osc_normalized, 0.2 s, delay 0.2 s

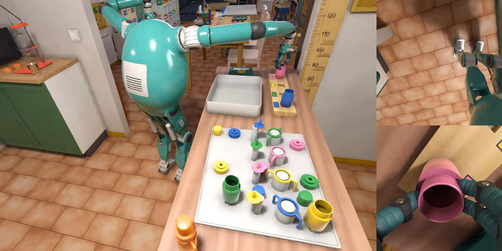R 478 -630 932, 0 1 -100, -88 47 1, 35, tips 0 -26 144, 12 26 146, -12 26 146. L 329 331 1097, 0 -1 -100, 0 -100 1, 126, tips 0 75 145, 12 -74 147, -12 -74 147. Base. Camera -921 -851 1475, 64 47 -61, 55 -84 -6

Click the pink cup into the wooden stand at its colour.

[0.000, 0.000, 0.000, 0.000, 0.000, 0.000, 0.68, 0.000, 0.000, 0.000, 0.000, 0.000, 0.000, 0.000, 0.000, 0.000, 0.000, 0.000, 0.000, 0.000, 0.000, 0.000, -1.00, 0.000, 0.000, 0.000, 0.000, 0.000, 0.000, 0.000, 0.000, 0.000, 0.000, 0.000, 0.000]
